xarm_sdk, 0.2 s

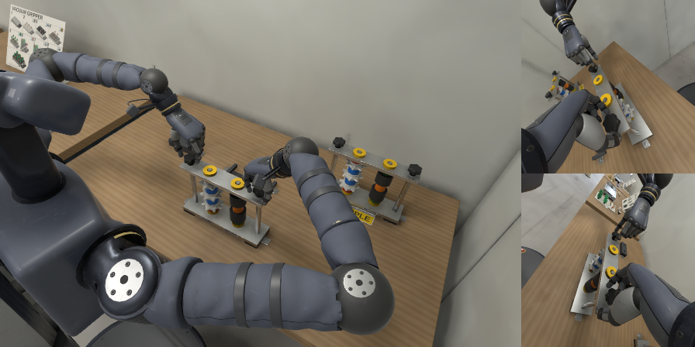R 436 -158 219, 1 0 -100, 10 100 0, 25, tips 17 19 124, 15 75 125, 6 44 74, -10 40 66, -22 39 60. L 422 86 217, 0 0 -100, -16 99 0, 26, tips 18 -18 125, 15 -75 125, 6 -43 74, -10 -40 66, -21 -39 59. Camera -29 -520 849, 58 44 -69, 64 -77 4
right.set_servo_cartesian([436.3, -158.2, 219.1, 179.8, 0.7, 174.3])
right.set_gripper_position(222)
right.move_thumb(17.1, 19.4, 124.2)
right.move_index(15.3, 75.3, 125.2)
right.move_middle(5.9, 43.7, 74.3)
right.move_ring(-10.2, 39.8, 66.0)
right.move_little(-21.7, 38.7, 59.6)
left.set_servo_cartesian([421.6, 86.5, 217.1, 179.9, 0.1, -170.6])
left.set_gripper_position(232)
left.move_thumb(17.9, -17.9, 124.6)
left.move_index(14.9, -74.9, 124.9)
left.move_middle(6.4, -43.3, 74.2)
left.move_ring(-10.3, -39.8, 66.0)
left.move_little(-21.4, -39.4, 59.2)

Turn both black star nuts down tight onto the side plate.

right.set_servo_cartesian([473.4, -168.4, 216.9, 179.9, 0.3, 174.1])
right.set_gripper_position(230)
right.move_thumb(15.7, 18.2, 124.2)
right.move_index(15.4, 75.2, 125.4)
right.move_middle(5.9, 43.9, 73.8)
right.move_ring(-10.2, 39.8, 65.9)
right.move_little(-21.4, 38.6, 59.7)
left.set_servo_cartesian([423.4, 85.4, 216.1, 179.8, -0.1, -170.9])
left.set_gripper_position(221)
left.move_thumb(13.7, -18.9, 124.5)
left.move_index(15.3, -74.5, 125.0)
left.move_ring(-10.4, -39.8, 66.0)
left.move_little(-21.6, -39.4, 58.5)
